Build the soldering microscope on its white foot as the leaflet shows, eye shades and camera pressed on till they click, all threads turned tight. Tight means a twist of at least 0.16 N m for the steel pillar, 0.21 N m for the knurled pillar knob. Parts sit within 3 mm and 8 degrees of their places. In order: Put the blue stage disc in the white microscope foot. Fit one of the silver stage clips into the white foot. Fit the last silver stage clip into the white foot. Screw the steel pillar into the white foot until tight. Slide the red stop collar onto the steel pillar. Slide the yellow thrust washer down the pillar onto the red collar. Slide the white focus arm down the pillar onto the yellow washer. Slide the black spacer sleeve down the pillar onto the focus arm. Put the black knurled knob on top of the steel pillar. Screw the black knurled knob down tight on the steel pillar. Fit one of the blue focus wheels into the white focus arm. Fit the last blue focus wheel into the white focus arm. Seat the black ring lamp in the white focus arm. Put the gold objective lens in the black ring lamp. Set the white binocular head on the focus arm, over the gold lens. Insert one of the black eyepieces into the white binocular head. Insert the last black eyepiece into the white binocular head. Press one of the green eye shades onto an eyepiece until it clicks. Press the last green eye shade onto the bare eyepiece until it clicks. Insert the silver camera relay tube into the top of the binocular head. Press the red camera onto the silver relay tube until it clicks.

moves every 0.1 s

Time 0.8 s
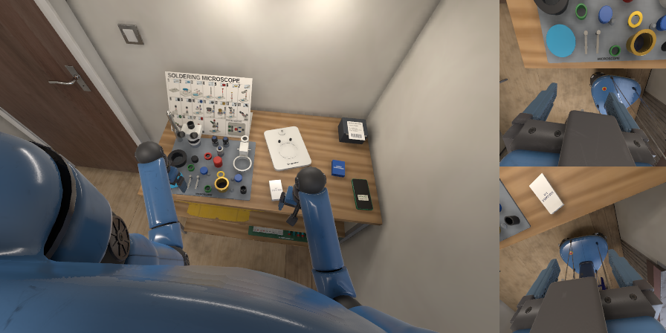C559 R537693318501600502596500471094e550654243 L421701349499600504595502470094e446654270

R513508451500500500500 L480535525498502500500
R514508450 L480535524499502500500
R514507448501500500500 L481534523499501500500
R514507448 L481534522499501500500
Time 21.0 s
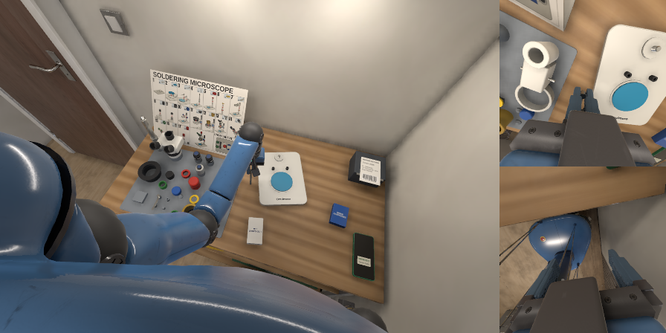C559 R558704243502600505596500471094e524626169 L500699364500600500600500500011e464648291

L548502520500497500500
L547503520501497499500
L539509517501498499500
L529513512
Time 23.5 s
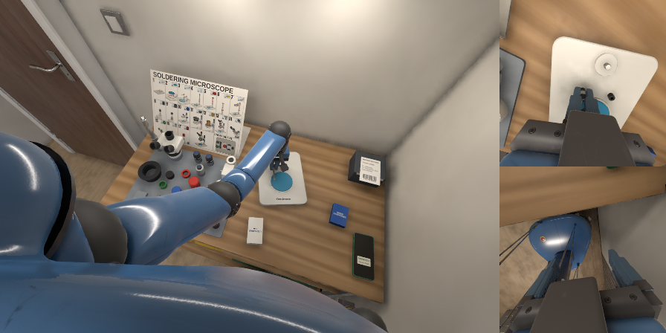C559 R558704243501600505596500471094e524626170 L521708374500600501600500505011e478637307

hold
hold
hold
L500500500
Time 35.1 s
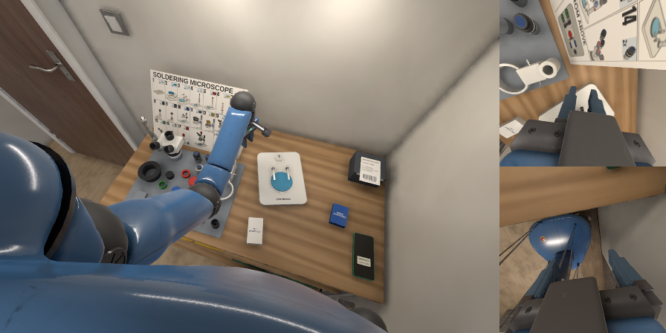C559 R558704243501600505596500471094e524626169 L490683389504599513564488576026e464641307

L452483509504483499500
L452483509504483499503
L452483509503482498500
L451482510503482498504
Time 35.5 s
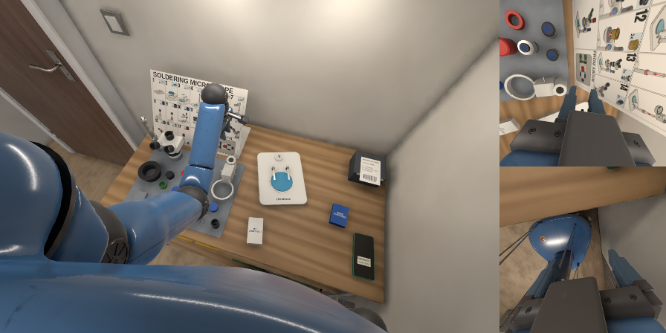C559 R558704243501600505596500471094e524626170 L469675393503598519541482589026e456642306

L452482509503483499500
L452482509503483499500
L451484508502482498500
L451485507500482498503
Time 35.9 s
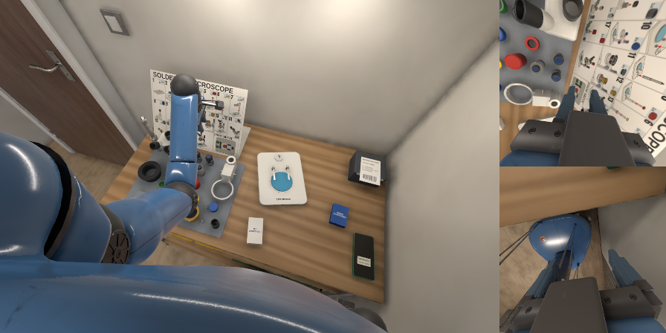C559 R558704243501600505596500471094e524626170 L447668396500597523515477596030e448641309

L451486507498483499500
L452487507497483499500
L453489505496483498500
L454491504494484498500
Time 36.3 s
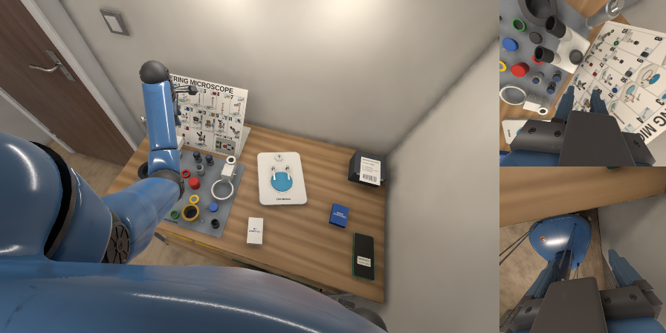C559 R558704243501600505596500471094e524626169 L425662399497598518488481597033e440636316

L455491503493484498500
L456491503493484498503
L457492503493484497500
L459492503493485498500
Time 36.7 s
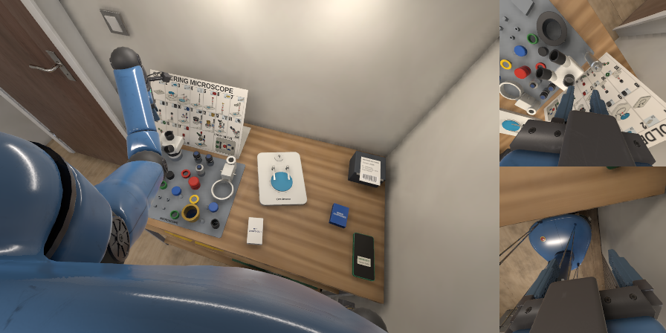C559 R558704243501600505596500471094e524626169 L405659400498600507463493593033e429626324

L467493503494488499500
L477495502496491499500
L488497501
L497498500500499500500
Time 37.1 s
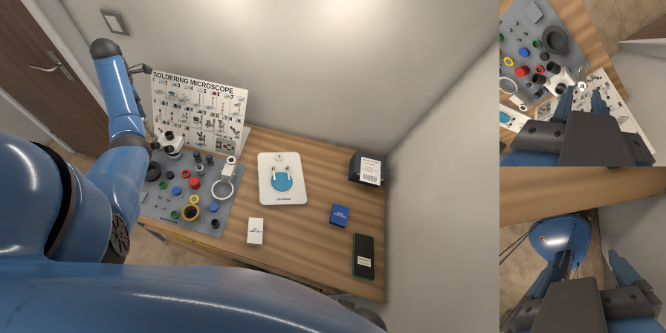C559 R558703243501600505596500471094e525626169 L394657401500600500451500587036e423618329

hold
hold
L500513499
L500526499
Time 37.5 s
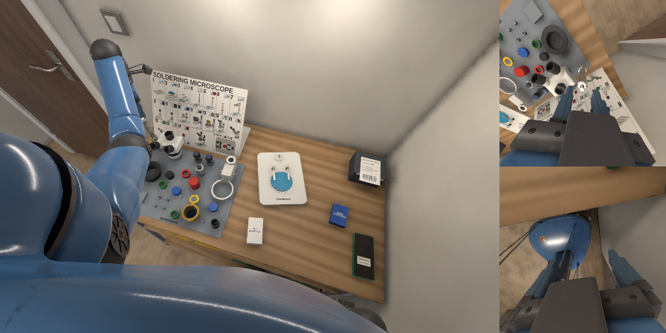C559 R558704243501600505596500471094e524626170 L394659401500600500451500587036e423618329

L500531499
L500531499
L500528499
L500523500
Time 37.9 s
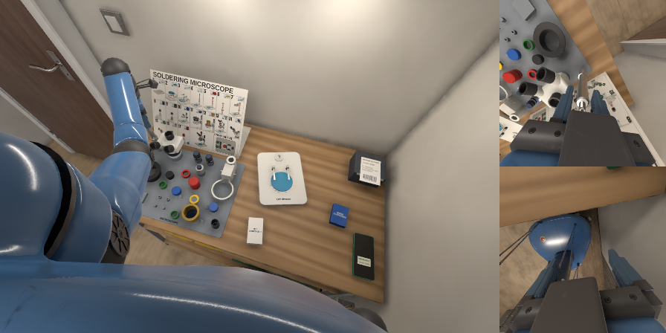C559 R558703243501600505596500471094e524626169 L394672400500600499451500587036e423621327

L500513500
hold
hold
L500499500500500500476
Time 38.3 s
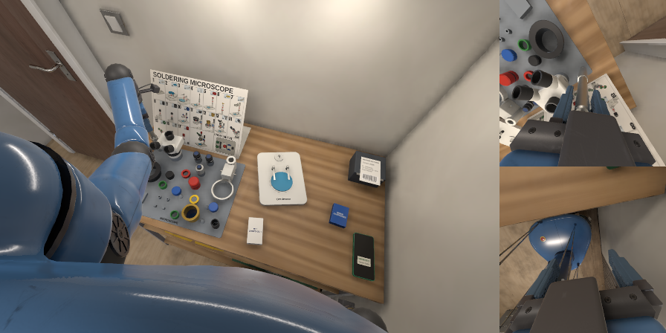C559 R558704243501600505596500471094e524626169 L394676400500600500451500587036e423621326

hold
hold
hold
hold
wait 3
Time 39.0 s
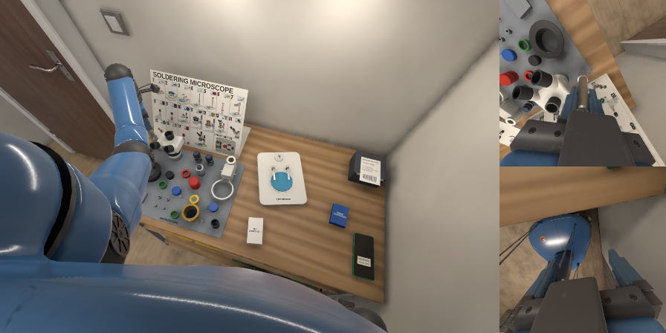C559 R558704243501600505596500471094e524626169 L394676400500600500451500587022e423621326

L501491500
L501483500
L500481500
L500484499
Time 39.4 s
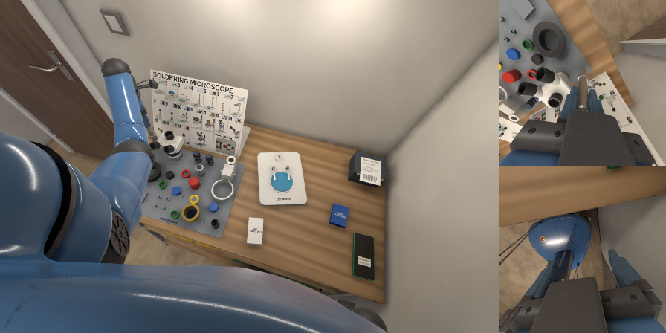C559 R558703243502600505596500471094e525626169 L394671400500600500451500587022e424621326

L500490500
L500496500
hold
hold
L500498500
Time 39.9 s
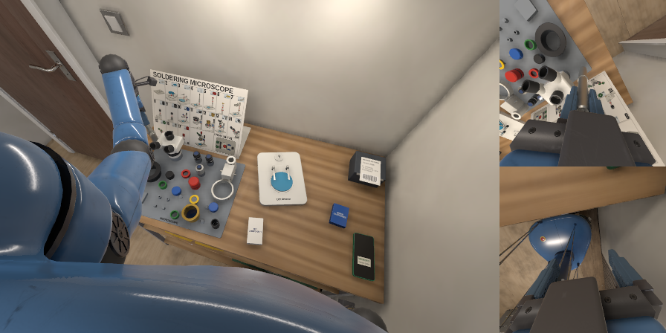C559 R558703243501600505596500471094e524626169 L394668400500600500451500587022e423621327

R500495500e500496500 L500494500e500496500
R500488500e500488500 L500487499e500488500
R500481499e499481500 L500479499e500481500
R500476499e499478500 L501474499e500479500
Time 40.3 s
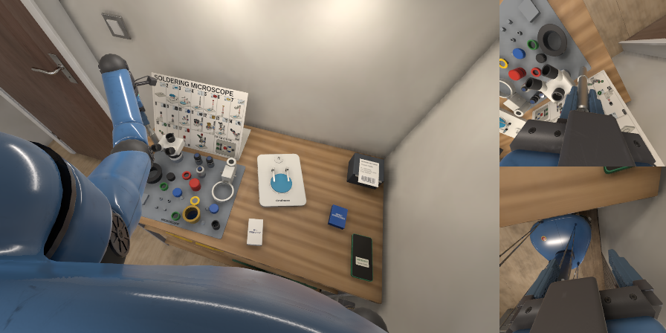C559 R558703243501600505596500471094e524626169 L394668400500600500451500587022e423620327

R500475499e499479500 L501474500e500479501
R500478500e500480500 L500476500e500480501
R501480500e500481500 L500479500e500481500
R501481500e500481500 L500481500e500481500
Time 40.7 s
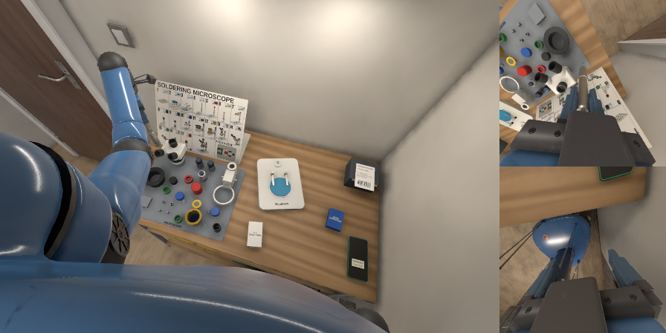C559 R558701243501600505596500471094e524625169 L394666400500600500451500587022e423620327

R500482500e500481500 L500481500e500481500
R500485500e501482501 L500482499e500481499
R500490500e501485501 L500488499e500485499
hold
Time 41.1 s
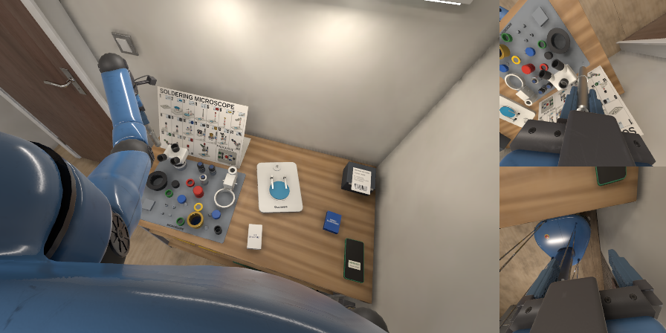C559 R558703243501600505596500471094e524626169 L394668400500600500451500587022e423620327

hold
hold
hold
hold
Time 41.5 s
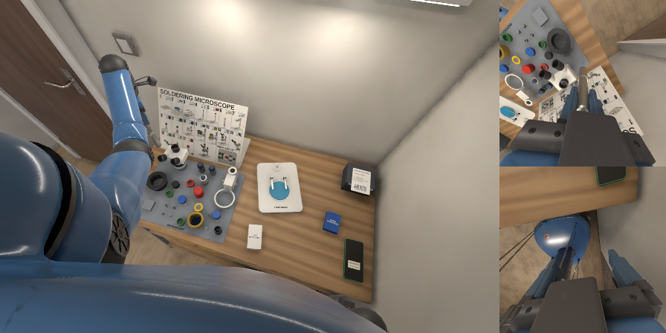C559 R558703243501600505596500471094e524626169 L394668400500600500451500587022e423621327

L513494494506500501500
L526489489511500502500
L535486483514500503500
L540484481516499503500
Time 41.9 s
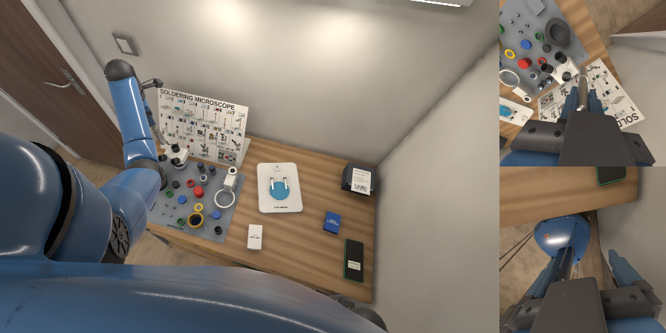C559 R558703243502600505596500471094e525626169 L404664396497599515451486586022e430633316

R501500499 L544487482515499503500
L546490485513500503500
L548495488509500502500
L550499490506500500500
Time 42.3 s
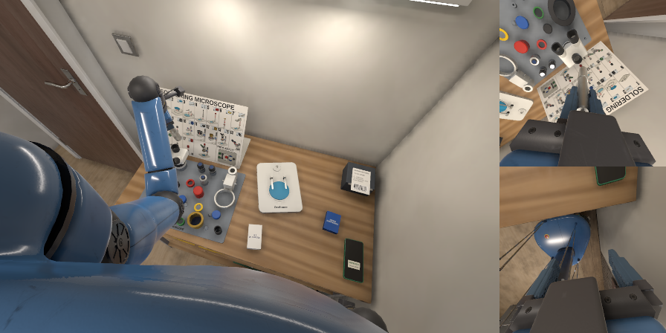C559 R558703243502600505596500471094e524626170 L424660390492594534452467581022e442645302

L551503494502500500500
L551507496499500499500
L551510498497499499500
L551512499495499499500
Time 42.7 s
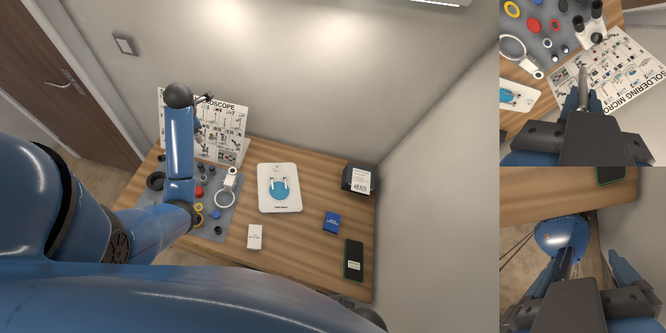C559 R558703243502600505596500471094e524626169 L447663388492594533451467581022e450647298

L551513500494500498500
L550513500494500498500
L550512500494499498500
L550512500495499498500
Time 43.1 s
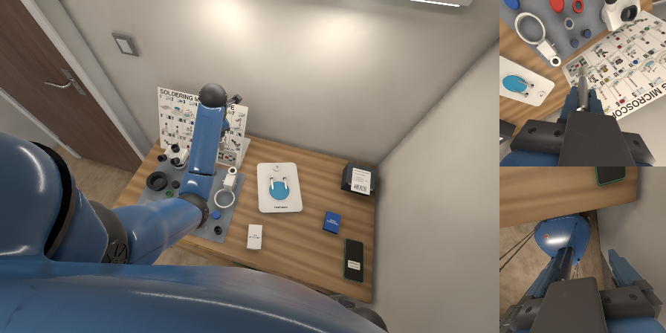C559 R558703243502600505596500471094e524626169 L470670388494597524449477583022e458644302

L550512500495500498500
L550512499494500498500
L550512499494500499500
L550512500495500499500
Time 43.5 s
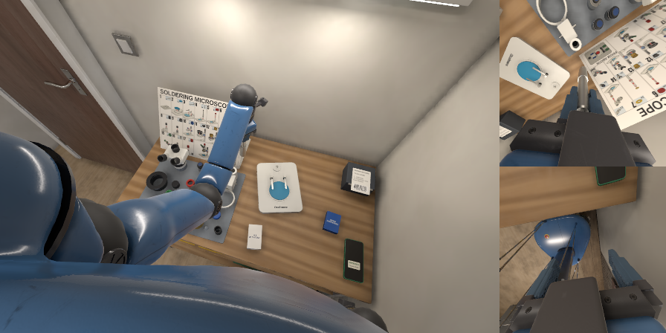C559 R558703243501600505596500471094e524626169 L492676388496599515448485584022e467640308

L550511500495499498500
L550511500494499498500
L550512500494500498500
L549512500495500498500
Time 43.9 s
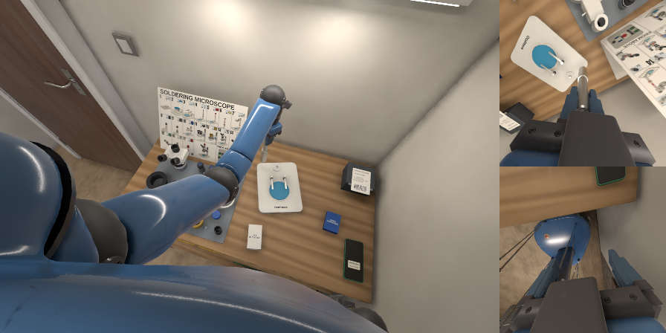C559 R558703243502600505596500471094e524626169 L515682388498600505447495585022e478630315

L540515500496499498500
L528517500497499499500
L514510500
hold
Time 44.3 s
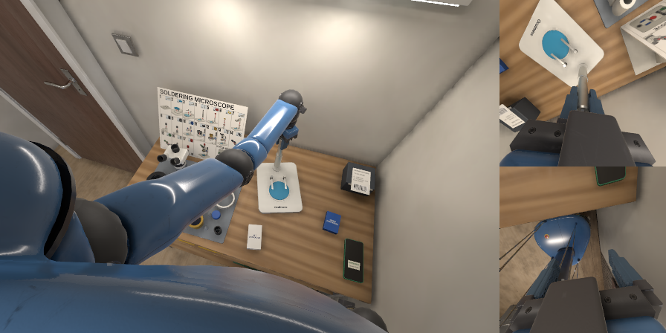C559 R558703243501600505596500471094e524626169 L528689388499600500447499585022e486621321

L499499500500500499500
hold
hold
hold
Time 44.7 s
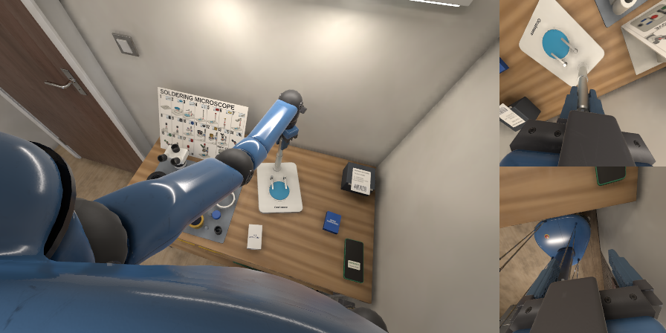C559 R558703243501600505596500471094e524626169 L528689389500600500447500585022e487621321

L499501499
L498503499500501500500
L498503499
L499502500
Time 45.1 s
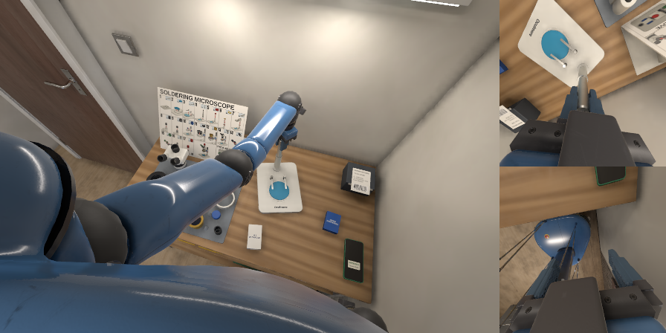C559 R558703243501600505596500471094e524626169 L528691388500600500447500585022e486622321

L500503500
L500503500
L500503499
L500502499
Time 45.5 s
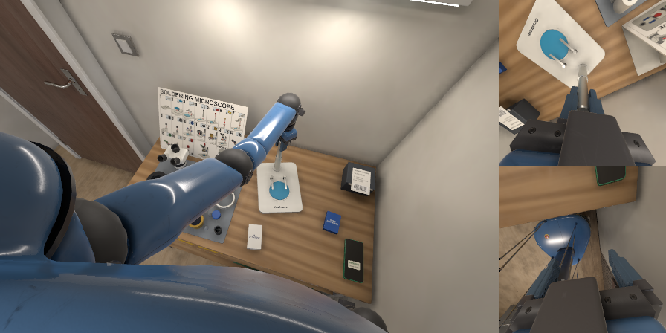C559 R558703243501600505596500471094e524626169 L528692388500600500447500585022e486621321

hold
hold
L499501499500522501500
L500501499500545501500
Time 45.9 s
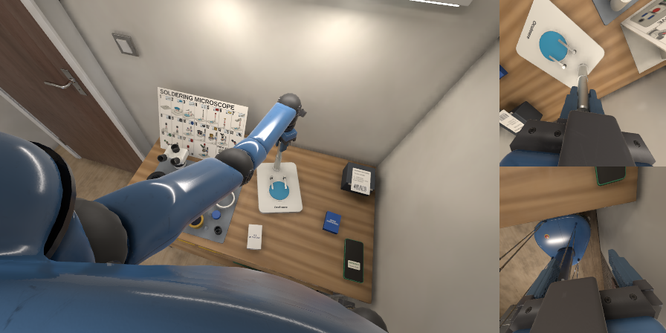C559 R558703243501600505596500471094e524626169 L528693388500600500460500591022e486621321

L499501499500552501500
L499501499500551501500
L499501499500552501500
L499501500500552501500
